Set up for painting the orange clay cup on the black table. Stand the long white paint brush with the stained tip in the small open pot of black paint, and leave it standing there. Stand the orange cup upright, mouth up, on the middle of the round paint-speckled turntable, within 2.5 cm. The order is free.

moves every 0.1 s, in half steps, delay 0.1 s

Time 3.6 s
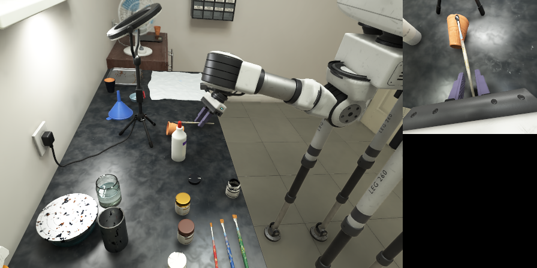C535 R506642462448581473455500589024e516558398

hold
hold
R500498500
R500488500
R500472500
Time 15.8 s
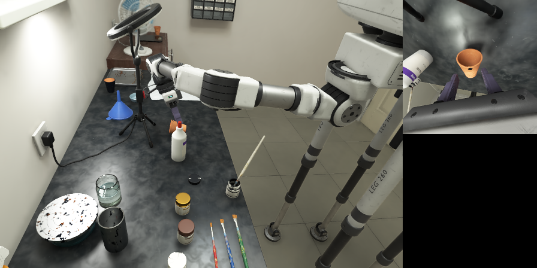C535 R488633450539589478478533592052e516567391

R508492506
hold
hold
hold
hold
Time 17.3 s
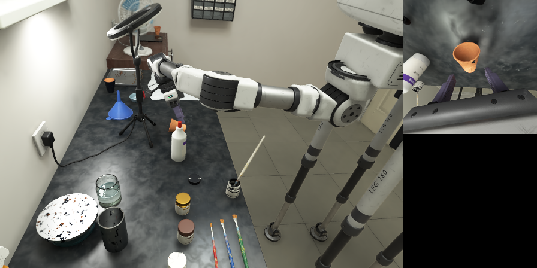C535 R490633452542588479492527596068e515568391

R469536490
R478526492
R485516496
hold
hold
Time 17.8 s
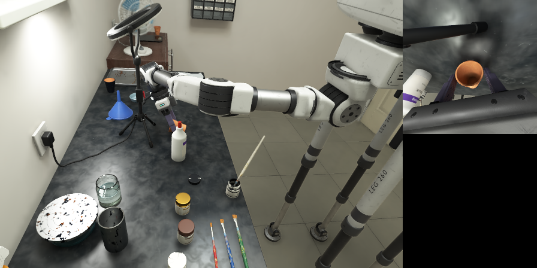C535 R483641450543588479496525597063e514574394

R500500500
R500500500500500500494
hold
hold
hold
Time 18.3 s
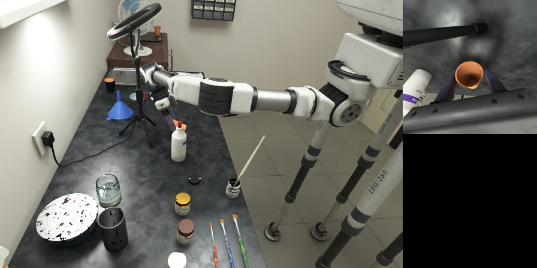C535 R483641450543588479496525597062e514574394

R500500500500500500494
hold
R500500500500500500494
hold
hold
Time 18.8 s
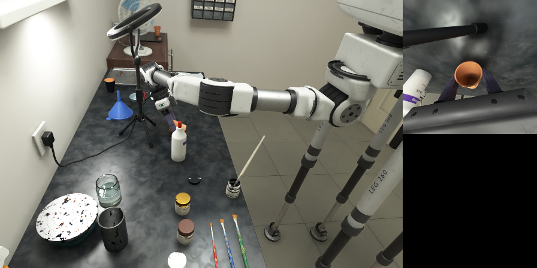C535 R483641450543588479496525597052e514574394

hold
R504496501
R512486505
R525472508
R537460512e504470485
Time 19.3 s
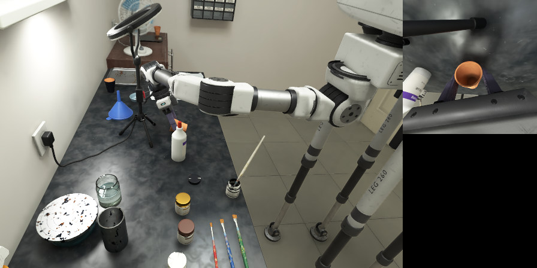C535 R485640451543588479496525597052e515573394

R538458511
R531466510
R519478505
hold
hold
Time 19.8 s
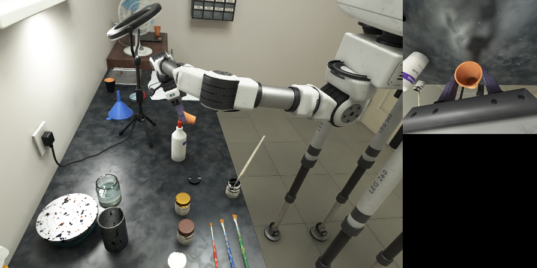C535 R492632453543588479496525597052e515568391

hold
R506490492500500503500
R515476482499500507500
R528454466497498513500
R539438454496496517500e530438434
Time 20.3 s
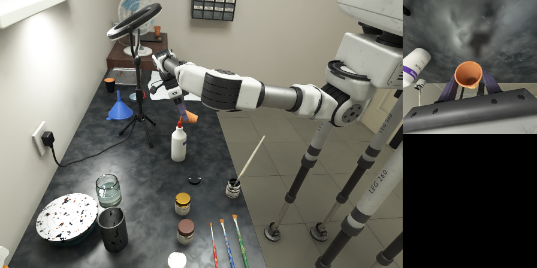C535 R494628451540589479495525597052e516566388

R546426445497494519500e540426424
R549422439496494520500
R549420439496494520500
R547422438495494522500
R543422434495494522500e571430434
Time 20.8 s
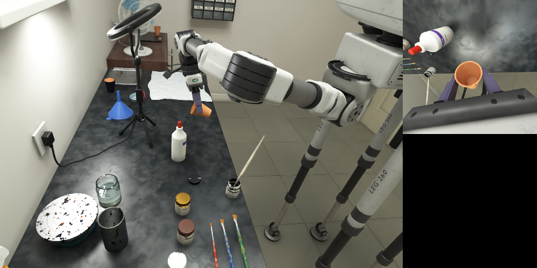C535 R506609436524594477485526595052e527549369

R536424429494494523500e570452429
R523430420494494526500e567478426
R507438411494494529500
R483452405493492530500
R465466402493492533500
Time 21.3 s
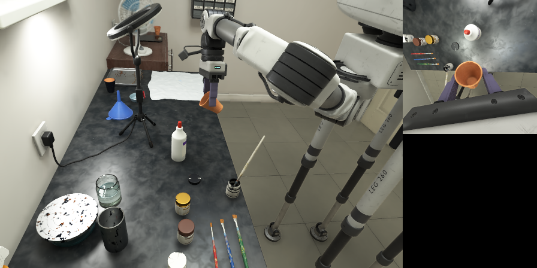C535 R512592416502597474474526593052e544538350

R444486406493492530500
R430502410494494529500e546510460
R418512418494494526500e531514469
R414520422495494525500e521518475
R413524427496494523500e511522481
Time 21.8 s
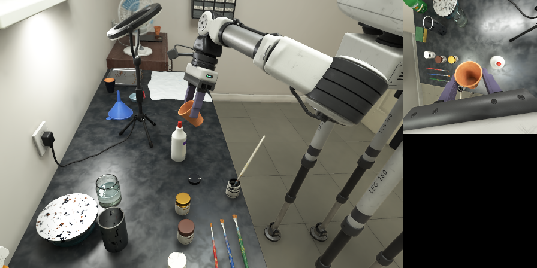C535 R495591393480593468462522590052e558539338

R411526428496496523500e507526482
R409526428495496525500e495548481
R409528428495496525500e488564480
R410528430496496523500e489556485
R411528428495494522500e491538492
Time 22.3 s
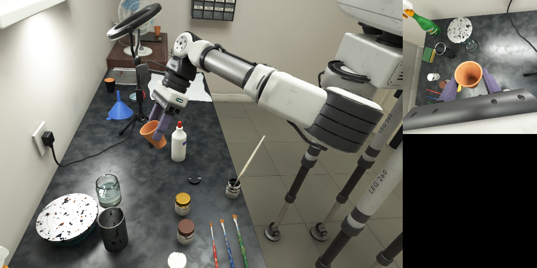C535 R475597376464586465455517588052e559549332

R410526430495494522500e491530495
R410526430496496523500e487534497
R410526430496496523500e486536498
R410528430495496525500e483538501
R412530431495496525500e478542505
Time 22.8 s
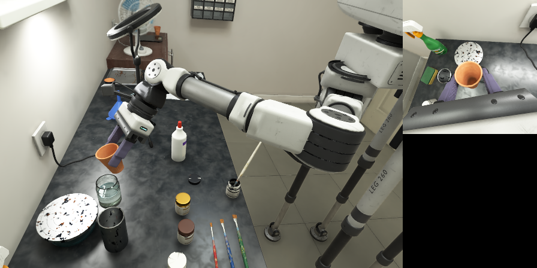C535 R450604355449576459447510584052e556558331

R413532432495496525500e475540508
R424542441496494523500
R436552452496494523500
R456550468497496519500
R474538484497498513500
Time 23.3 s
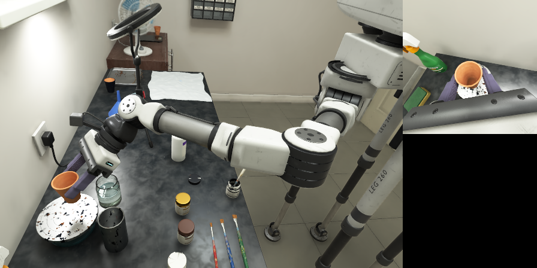C535 R431614340437563454442502581052e551569333

R490520497
hold
R499502502
hold
hold
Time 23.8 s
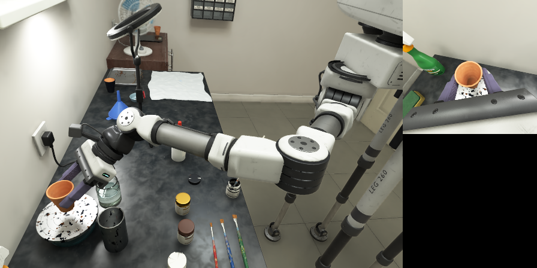C535 R428618339435560453442500581052e550574333

R500504500
R500510497
R500518494e500502500
R501522493
R501520496
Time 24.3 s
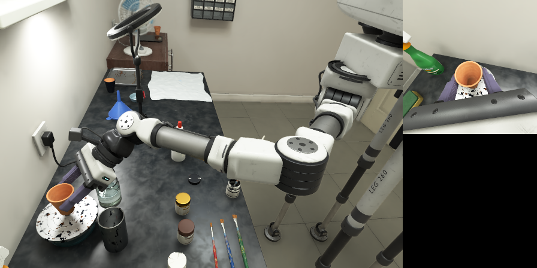C535 R428621338435560453442501581052e550575333

R501518498
R500512500
R500506500500500500515
R500502500
hold
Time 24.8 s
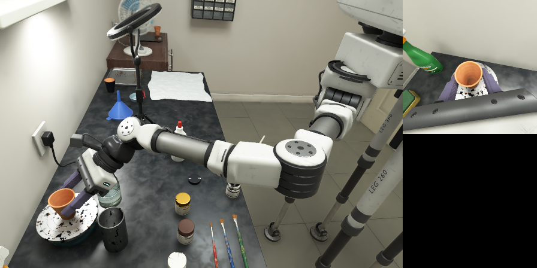C535 R428624338435560453442500581052e550577333

hold
hold
hold
hold
hold
